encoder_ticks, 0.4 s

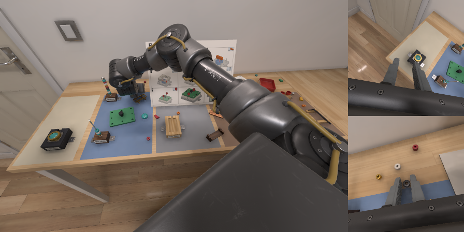R joints 99 9 -125 72 -65 -30 6, 746 -234 16, 65 -38 -66, -51 -86 0, 19. L joints 143 39 -117 134 -69 -8 1, 522 260 257, 69 0 -73, 0 -100 1, 30. Torso joints 656. Base. Head -35 48. Camera 114 -45 490, 54 -39 -75, -58 -82 0
3176,2150,629,2868,1306,1702,2118,19,3680,2497,719,3569,1258,1957,2061,30,656,0,0,2048,1645,2598

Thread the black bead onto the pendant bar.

3178,2152,629,2870,1305,1703,2118,0,3681,2496,719,3569,1258,1957,2061,30,656,0,0,2048,1645,2598
